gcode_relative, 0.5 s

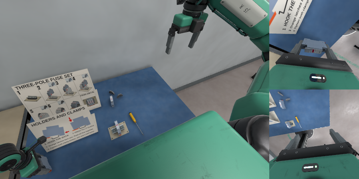R 436 -378 490, 0 0 -100, 0 -100 0, 110. L 354 369 73, -2 0 -100, -91 -40 2, 78. Base. Camera 123 -30 724, 58 -26 -77, -40 -92 0

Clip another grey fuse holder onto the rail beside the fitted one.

T1 G91 G1 X0.7 Y-0.3 Z-0.3
T2 G91 G1 X16.5 Y-128.1 Z27.0 A-1.5 B3.5 C-8.1 S67.8
